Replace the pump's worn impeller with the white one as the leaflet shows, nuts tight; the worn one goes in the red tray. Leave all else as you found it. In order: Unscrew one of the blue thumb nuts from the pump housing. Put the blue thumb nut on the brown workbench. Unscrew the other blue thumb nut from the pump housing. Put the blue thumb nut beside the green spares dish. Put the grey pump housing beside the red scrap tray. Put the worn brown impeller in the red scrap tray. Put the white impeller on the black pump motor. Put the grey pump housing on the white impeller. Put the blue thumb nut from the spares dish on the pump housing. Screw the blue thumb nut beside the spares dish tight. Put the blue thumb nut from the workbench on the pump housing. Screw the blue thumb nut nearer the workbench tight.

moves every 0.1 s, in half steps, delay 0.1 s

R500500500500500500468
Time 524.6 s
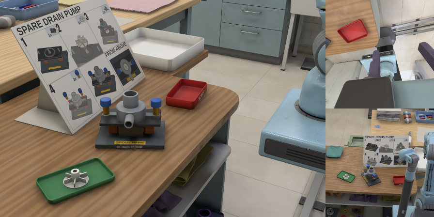C527 R532570571500600499549501587072e593493524

R496502489500506500500
R489506472500518500500
R481512445502534499500
R471518421502548499500
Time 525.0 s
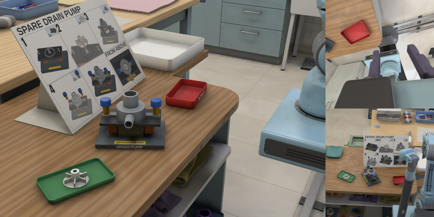C527 R530571566500600499558501582045e593493523

R466520406501558502500
R464520400499562503500
R464520398498564501500
R462522399500564500500
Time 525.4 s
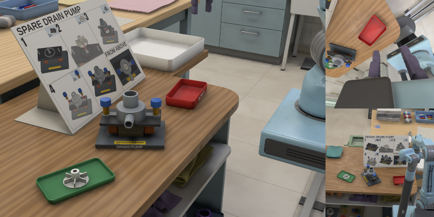C527 R523575546499600500587501550040e593493518

R462522399500564500500
R464522398499564503500
R463522396499566503500
R462522394500568500500
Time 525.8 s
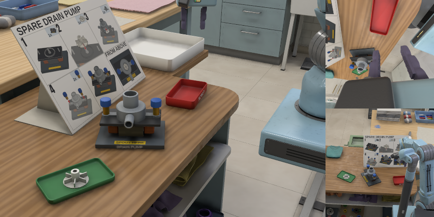C527 R515580523499600500600501502040e589494512

R460524393500568500500
R459524391499570503500
R458524387499572503500
R459524389498570501500
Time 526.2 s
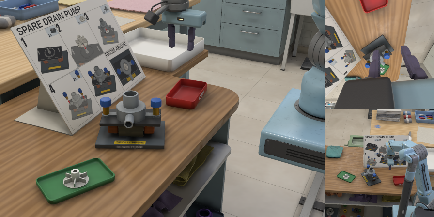C527 R506585499500600501587501451040e580497503

R461524395498566501500
R469518415499554503500e474528439
R479512441501536502500
R488506470501520502500
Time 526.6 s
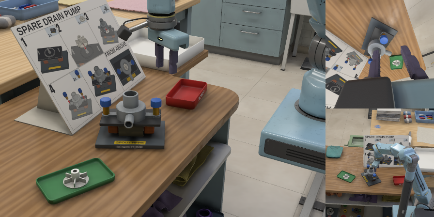C527 R499590478500600501558501418040e572504489

hold
R499500498498502501500
hold
hold
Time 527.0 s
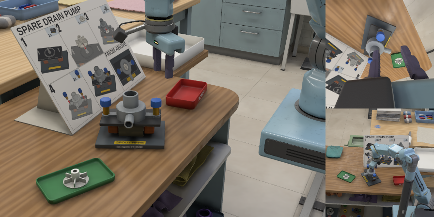C527 R498590475500600500552500415040e571505486

R497508503
R494524506
R490550507
R486572509
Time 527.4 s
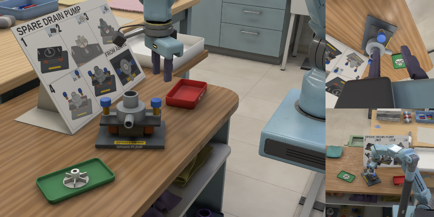C527 R497594476500600500552500415040e570506485

R486574509
R492564507
R498546501
R503528497500500500460
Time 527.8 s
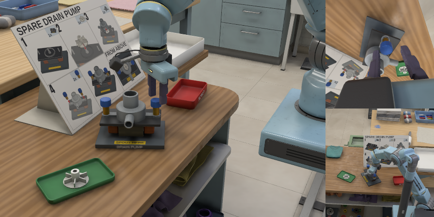C527 R494609477500600500552500415040e562512483

R503514497
R503506495
hold
hold
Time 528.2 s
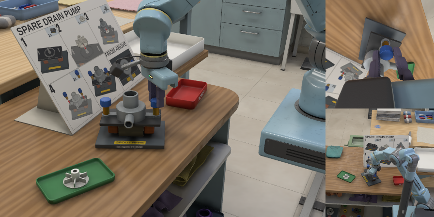C527 R495612477500600501552501415026e561513482

hold
hold
R498502494500472500500
R495504491499430498500
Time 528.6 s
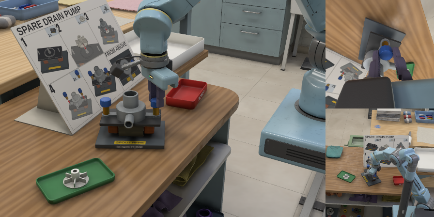C527 R495612477500600501554501416024e561513482

R494504489499402498500
R496504487499396498500
R497504484499394498500
R501504483501396497500
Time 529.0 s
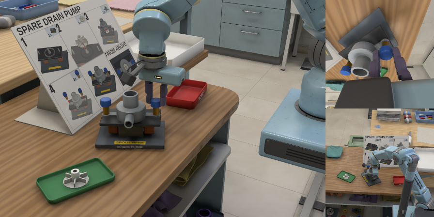C527 R493612475499600500596501472024e559512487

R503504482501394497500
R505504482499396498500
R507504483499396496500
R510504484501394496500
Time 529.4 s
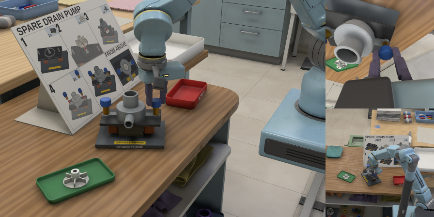C527 R493612473498600500587502549024e557512493

R512504486501394496500
R515504487501394497500
R515504489501396497500
R516504491501394497500
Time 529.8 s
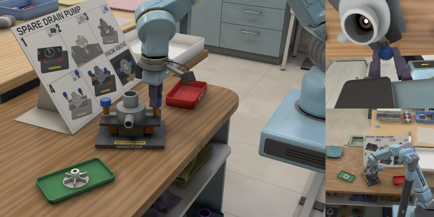C527 R495611472499600499526501596024e555512500

R517504493501394497500
R515504495501396497500
R516504497501396497500
R515504500501394497500
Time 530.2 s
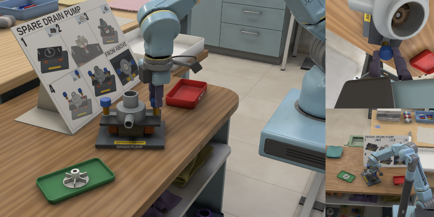C527 R497611472500600499450500587025e554512506

R513504502500394500500
R511504503500394500500
R509504503500396500500
R506504505499396498500
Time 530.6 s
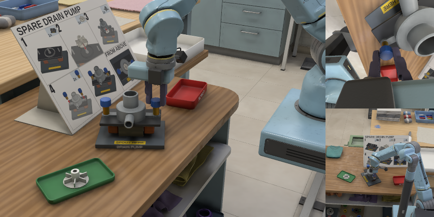C527 R499611474500600500403500526025e552513513

R503504503499394498500
R501504504499392498500
R499504503499394498500e481520540
R498504501499394498500
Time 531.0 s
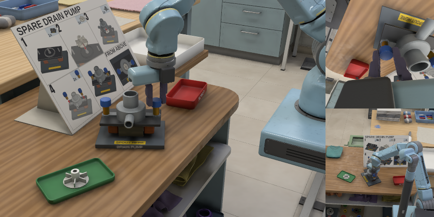C527 R499611476500600501414500450024e550515521

R497504499499420498500
R501504496499464498500
hold
R504504492
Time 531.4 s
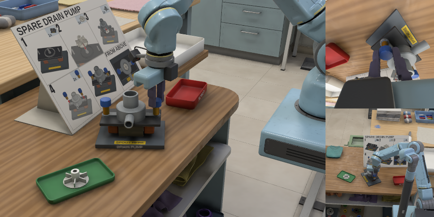C527 R498611478499600500444500417024e548518526

hold
hold
R504504492499498498513
hold
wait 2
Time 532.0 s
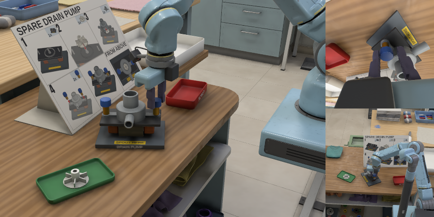C527 R498611477500600501444500417033e548518526

R500502494500508500500
R503502497500548500500
R508500499498588501500
R509498495498604501500
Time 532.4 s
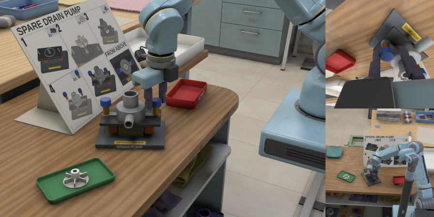C527 R499612477500600501426501433037e548517525

R507498489500604500500
R503500484500604500500
R499500484500608500500
R495498485500606500500
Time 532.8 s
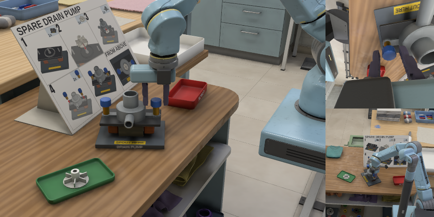C527 R501612474501600500400501508037e551514518

R493500485500606500500
R492502488500606500500
R490500488500610500500
R487500492500610500500
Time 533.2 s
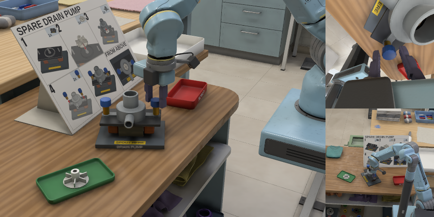C527 R499612471501600499438501578037e553513509

R486500494500606500500
R485500499500606500500
R484500501500608500500e502502474
R485500505500606500500e500504475
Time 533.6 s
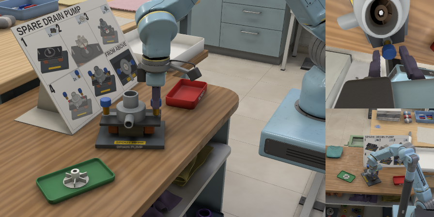C527 R496611470500600499516501599037e554512502

R486502509502606499500e504502473
R488500510500608500500
R491500511501608502500
R494500514501608502500
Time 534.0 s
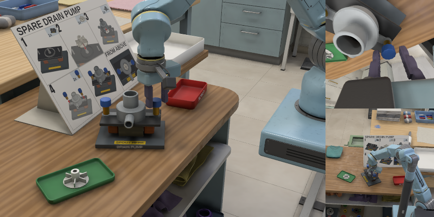C527 R493612472500600499577500564037e555513496

R496500514500606500500
R499500517500606500500
R503500516501606502500
R507500515499608503500
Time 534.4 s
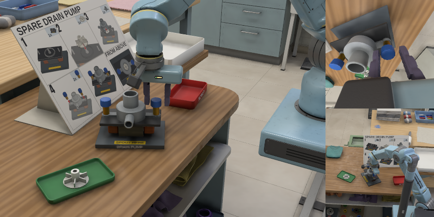C527 R492612475500600500597500476037e557513489

R508500512498602501500
R509500508500582500500
R510500499500558500463
R506500498500532500500
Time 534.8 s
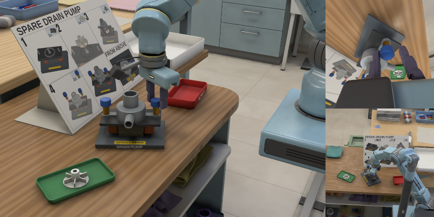C527 R494612477500600500560500420037e560513483

R504500499
R504502499500500500500
hold
hold
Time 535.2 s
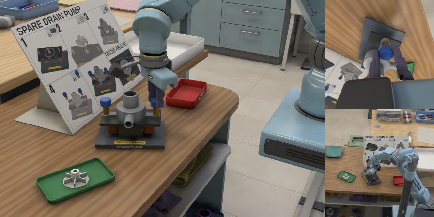C527 R494612477500600500552500415025e561513482

R502502499500490500500
R499502496500454500500
R497502490500416500500
R496502489499396498500
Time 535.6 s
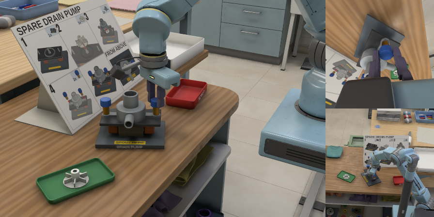C527 R494612476499600500570501428025e560513483

R498502488501392497500
R500502487501394497500
R502502487501394497500
R504502486501394497500
